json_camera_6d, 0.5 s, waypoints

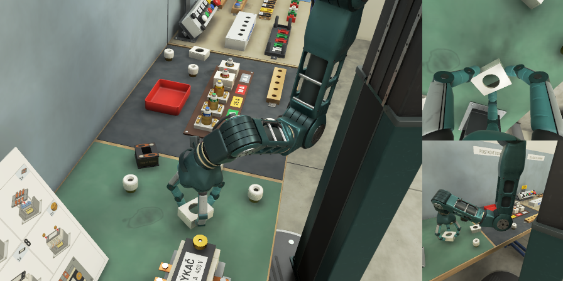R -32 152 941, -8 78 62, 94 28 -22, 54, tips 0 -35 152, 30 17 152, -31 18 152. Base. Camera 749, 8 -78 -62
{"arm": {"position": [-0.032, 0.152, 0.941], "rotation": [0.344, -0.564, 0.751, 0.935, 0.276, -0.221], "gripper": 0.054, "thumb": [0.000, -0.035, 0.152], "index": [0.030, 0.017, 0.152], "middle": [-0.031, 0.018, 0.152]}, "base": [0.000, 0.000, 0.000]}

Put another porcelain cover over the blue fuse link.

{"arm": {"position": [-0.014, -0.007, 1.057], "rotation": [0.748, -0.368, 0.552, 0.658, 0.512, -0.551], "gripper": 0.039, "thumb": [0.000, -0.024, 0.149], "index": [0.017, 0.010, 0.147], "middle": [-0.017, 0.010, 0.147]}, "base": [0.000, 0.000, 0.000]}
